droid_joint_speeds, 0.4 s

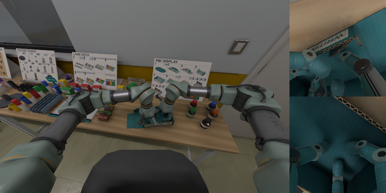R joints 83 34 -99 101 -117 83 -54, 483 -114 860, -2 17 -99, 13 -98 -17, 29, tips 0 -23 146, 19 11 146, -19 11 146. L joints 73 14 -83 102 -141 110 147, 438 -26 883, 1 -10 -99, -10 99 -10, 9, tips 0 0 147, 16 -10 108, -16 -10 109. Torso joints 374. Base. Head 0 44. Camera 104 -1 1413, 72 0 -69, 0 -100 0

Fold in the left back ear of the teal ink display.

[0.00, 0.00, 0.00, 0.00, 0.00, 0.00, 0.00, 0.72, 0.000, 0.000, 0.000, 0.000, 0.000, 0.000, 0.000, 0.000, 0.000, 0.14, 0.06, 0.07, 0.03, 0.12, 0.10, -0.08, 0.93, 0.000, 0.003, 0.000, 0.000, 0.000, 0.000, 0.000, 0.000, 0.000, 0.000, 0.000, 0.000, 0.000, 0.00, 0.00]
